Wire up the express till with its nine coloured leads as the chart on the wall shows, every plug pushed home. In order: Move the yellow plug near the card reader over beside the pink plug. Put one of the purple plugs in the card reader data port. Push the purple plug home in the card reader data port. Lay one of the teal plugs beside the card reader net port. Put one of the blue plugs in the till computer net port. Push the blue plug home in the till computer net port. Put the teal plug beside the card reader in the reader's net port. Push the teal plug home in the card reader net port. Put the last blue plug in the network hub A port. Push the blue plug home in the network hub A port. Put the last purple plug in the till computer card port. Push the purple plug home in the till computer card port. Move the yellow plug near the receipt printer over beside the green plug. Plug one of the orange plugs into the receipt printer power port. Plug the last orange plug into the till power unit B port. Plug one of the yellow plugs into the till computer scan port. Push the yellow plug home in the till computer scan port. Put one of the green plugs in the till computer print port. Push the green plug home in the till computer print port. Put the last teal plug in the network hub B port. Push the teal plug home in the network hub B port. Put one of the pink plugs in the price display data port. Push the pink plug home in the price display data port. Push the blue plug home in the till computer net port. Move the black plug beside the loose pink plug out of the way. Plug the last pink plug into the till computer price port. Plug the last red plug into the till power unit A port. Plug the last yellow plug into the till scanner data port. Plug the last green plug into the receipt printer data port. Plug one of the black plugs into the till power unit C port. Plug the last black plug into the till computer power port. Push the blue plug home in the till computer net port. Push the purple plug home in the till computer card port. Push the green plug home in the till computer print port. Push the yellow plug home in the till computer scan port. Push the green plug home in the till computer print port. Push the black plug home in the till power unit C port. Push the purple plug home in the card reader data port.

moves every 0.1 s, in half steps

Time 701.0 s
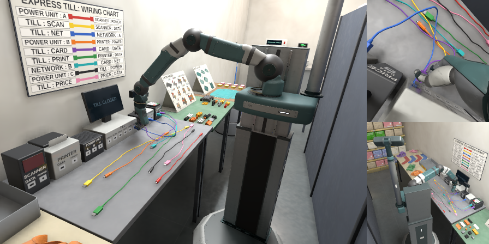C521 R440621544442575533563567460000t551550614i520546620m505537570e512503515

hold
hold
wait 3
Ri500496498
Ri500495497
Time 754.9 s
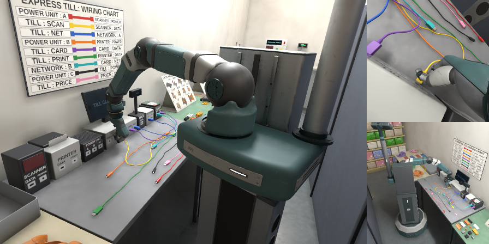C521 R422626506451583525572555459000t549554612i520541614m505537570e473514448

R499500496
R497500497
R498500499
R498500500
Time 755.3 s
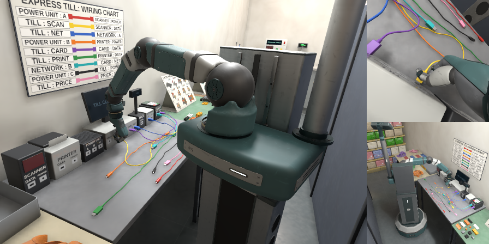C521 R422626505451583525572555459000t549555612i520541614m505537570e473514448

R499500502
R499500502
hold
R496500501
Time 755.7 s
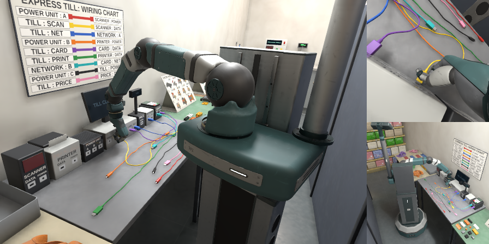C521 R422626506451583525572555459000t549555612i520542614m505537570e473514448

R496500499
R495502497
R496502499
R497500503
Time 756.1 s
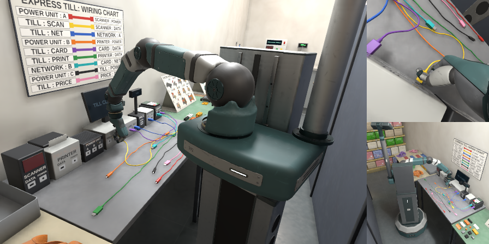C521 R421626505451583525572555459000t549556611i520542614m505537570e473514448

R497500505
hold
hold
R496500501
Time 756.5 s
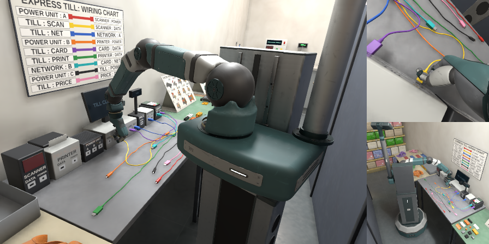C521 R421626506451583525572555459000t549556611i520543614m505537570e473515448

R496500499
hold
hold
R496502499
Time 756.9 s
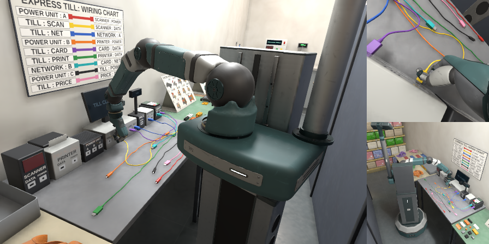C521 R421625506451583525572555459000t549556611i520543614m505537570e473514448

hold
R494502500
hold
R495500503
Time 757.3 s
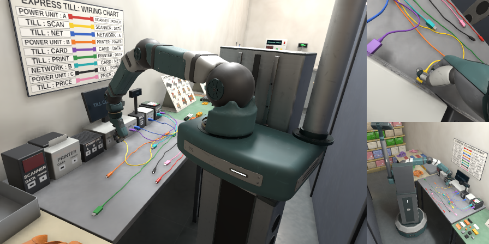C521 R421626506451583526572555459000t549556611i520543614m505537570e473515448

R495500505
R495502505
hold
R494502501
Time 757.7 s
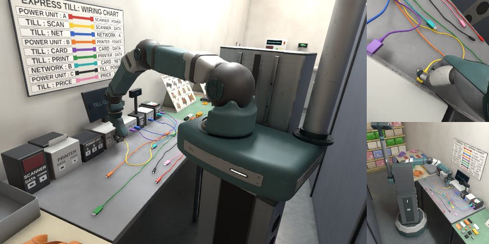C521 R421626506451583525572555459000t549556611i520543614m505537570e473515448

R492500500
R492500500
hold
R493502504
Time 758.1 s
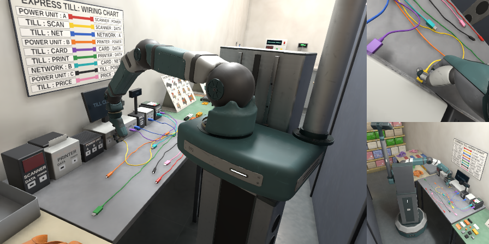C521 R421625506451583525572555459000t549557611i520543615m505537570e473515448

R493502506
hold
hold
hold
R492502502
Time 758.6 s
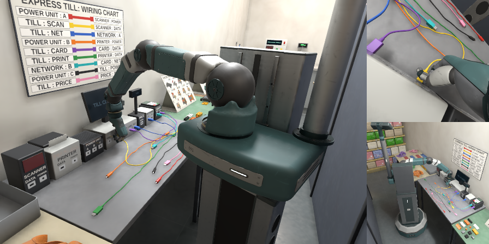C521 R421625506451583525572555459000t549557611i520544615m505537570e473516448

hold
hold
R496500501
R498500500
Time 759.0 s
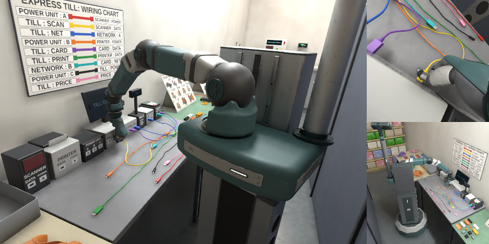C521 R421625506451583526572555459000t549557611i520544615m505537570e473515448

R498500500
hold
hold
Rt506499499i500492498
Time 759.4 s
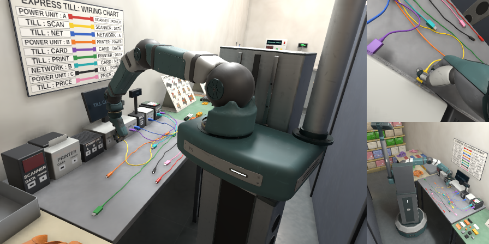C521 R421625506451583525572555459000t549556611i520544615m505537570e473515448

hold
Rt506500498i500492498
Rt506500497i499493497
Rt507501496i499496498
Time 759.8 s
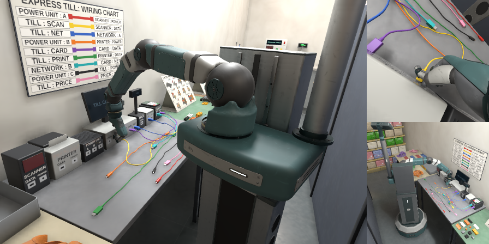C521 R421625506451583525572555459000t558556608i520536614m505537570e473515448

Rt507501496i499499498
Ri501503499
Ri501508501
Ri502508501
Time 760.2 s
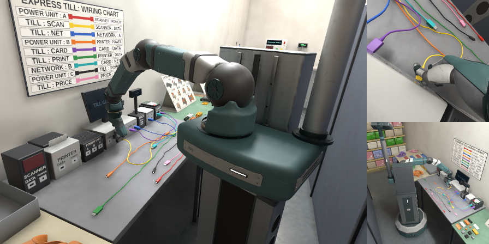C521 R420625506451583525572555459000t563557605i520539613m505537570e473515447

Ri503508502
Ri500501501
Ri499496500
Ri498492499
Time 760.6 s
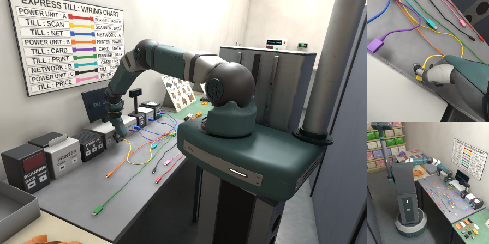C521 R420625506451583525572555459000t563557605i521544615m505537570e473515448

R502500500i499492498
R503500495i499497499
R508500492502500501500
R518500491503500503500i500502500
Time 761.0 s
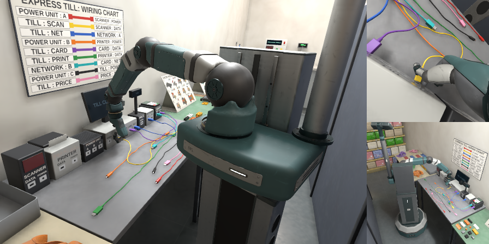C521 R422625505450583526572556460000t563557605i520538614m505537570e473513447

R527500493503500503500
R532500494503500503500
R532500494505500503500
R527500500503500503500
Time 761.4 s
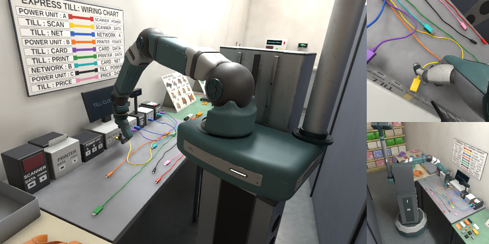C521 R428625504448580528570559461000t563557605i520539614m505537570e475507448

R522502505502500501500
hold
hold
hold
hold
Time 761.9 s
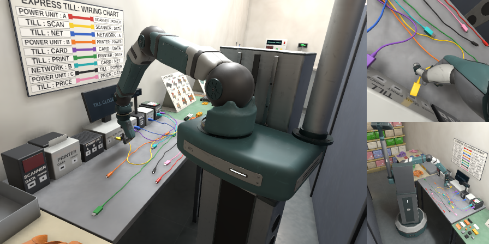C521 R430626505447580529570560462000t563557605i520539614m505537570e477505448

Rt493497506i500506506
Rt490496508
hold
hold
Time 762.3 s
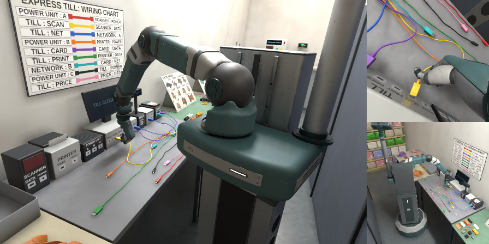C521 R430626505447580529570560462000t554553612i520545619m505537570e477505448

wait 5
Ri500498498
Rt506501498
hold
hold
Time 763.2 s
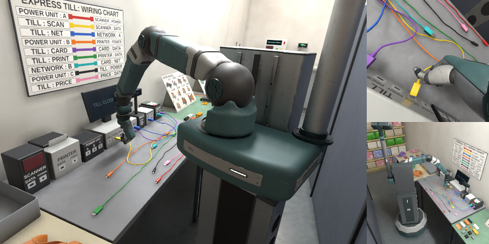C521 R430626505447580529570560462000t558554611i520543617m505537570e477505448

Rt505501497
Rt505501497
Rt505501497
hold
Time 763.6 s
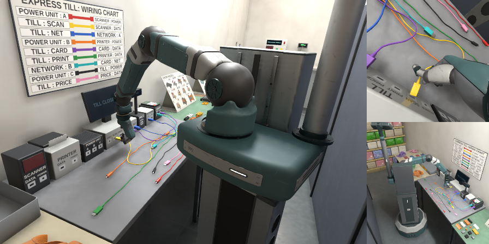C521 R430626505447580529570560462000t563555608i520543617m505537570e477505448

Rt502500499
hold
hold
R495498495500502500500
R489498490500506500500
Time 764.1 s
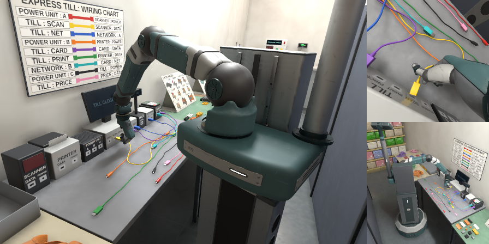C521 R429626504447580529570560461000t565555607i520543617m505537570e476505448

R485498489500506500500
R483500490500506500500
R484500496
R484500504
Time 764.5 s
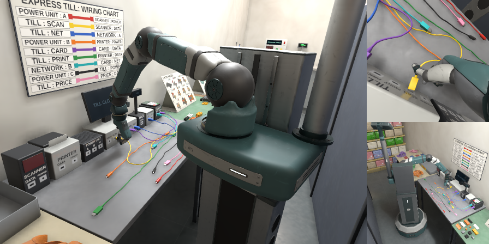C521 R426625503449580531568560458000t565555607i520543617m505537570e475506447

R484500508
R483500506
R485500506
R489500507
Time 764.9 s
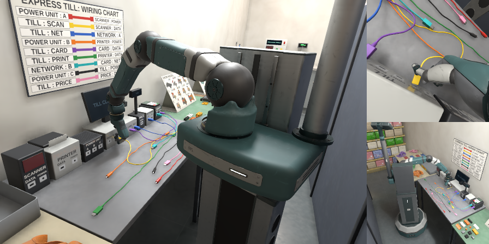C521 R422626504449580531568560458000t565555607i520543617m505537570e473509447

hold
R499498502
hold
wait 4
Rt480498509
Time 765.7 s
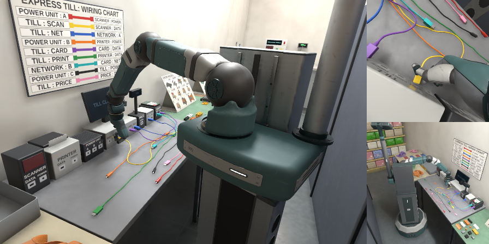C521 R422625505449580531568560458000t565555607i520543617m505537570e473510447

hold
Rt481498507
Rt479498504
Rt478494505i501500501
